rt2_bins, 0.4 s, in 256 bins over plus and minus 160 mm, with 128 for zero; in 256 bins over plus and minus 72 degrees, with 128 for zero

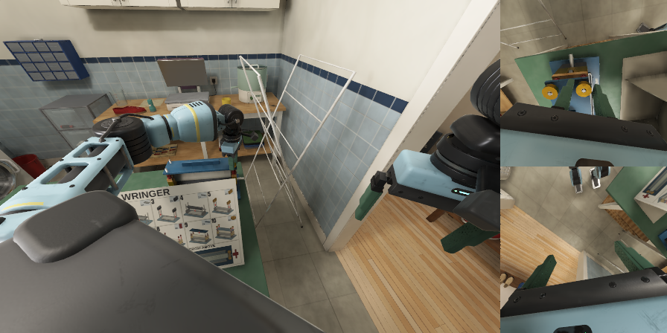R 346 -116 1193, 0 0 -100, 0 100 0, 110. L 561 349 996, -1 1 -100, -97 -25 1, 35. Base. Head 27 40. Camera 106 39 1440, 68 35 -64, 45 -89 0

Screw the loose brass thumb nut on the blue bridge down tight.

0 128 128 128 128 128 128 0 128 128 128 128 128 212 173 128 128 128 128 128
